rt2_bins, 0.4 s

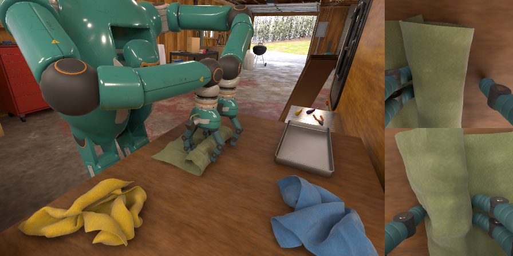R 411 -44 818, -1 0 -100, -100 -1 1, 52, tips 0 -35 145, 12 34 147, -12 34 147. L 415 77 820, 0 0 -100, 100 1 0, 68, tips 0 43 146, 12 -42 147, -12 -42 147. Base. Camera 655 -511 1138, -47 78 -41, 85 53 3

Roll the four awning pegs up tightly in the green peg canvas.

0 128 128 128 128 128 128 163 128 132 128 128 125 128 128 126 128 125 128 126 128 126 128 146 128 122 128 128 134 128 128 134 128 128 128 128
